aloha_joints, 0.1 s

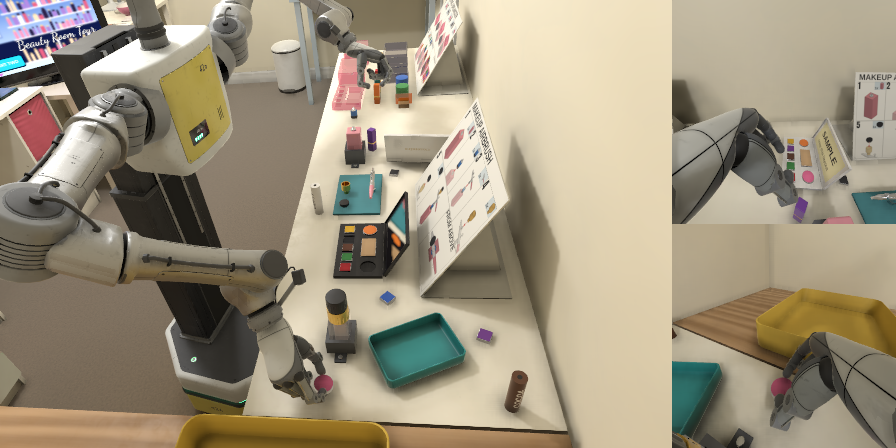R joints 70 85 -99 113 -150 60 -26, 570 -476 33, 47 17 -87, 34 -94 0, 15, tips 16 28 122, 18 72 124, 7 47 75, -11 44 66. L joints 74 122 -102 124 -85 11 -129, 452 420 199, 24 -53 -82, -91 -42 0, 16, tips 16 -28 122, 18 -73 123, 7 -47 80, -11 -44 71. Torso joints 691. Base. Camera 803 -876 778, -30 71 -64, 95 30 -10
[1.294, 2.130, -1.773, 2.166, -1.479, 0.194, -2.259, 0.15, 0.016, -0.028, 0.122, 0.018, -0.073, 0.123, 0.007, -0.047, 0.080, -0.011, -0.044, 0.071, 1.222, 1.492, -1.724, 1.980, -2.620, 1.054, -0.448, 0.15, 0.016, 0.028, 0.122, 0.018, 0.072, 0.124, 0.007, 0.047, 0.075, -0.011, 0.044, 0.066, 0.691, 0.000, 0.000, 0.000]

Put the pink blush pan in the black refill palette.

[1.294, 2.131, -1.773, 2.166, -1.478, 0.194, -2.261, 0.15, 0.016, -0.028, 0.122, 0.017, -0.072, 0.123, 0.007, -0.047, 0.080, -0.011, -0.044, 0.071, 1.237, 1.516, -1.719, 2.007, -2.603, 1.065, -0.463, 0.12, 0.016, 0.030, 0.122, 0.018, 0.070, 0.123, 0.007, 0.047, 0.075, -0.011, 0.044, 0.066, 0.691, 0.000, 0.000, 0.000]
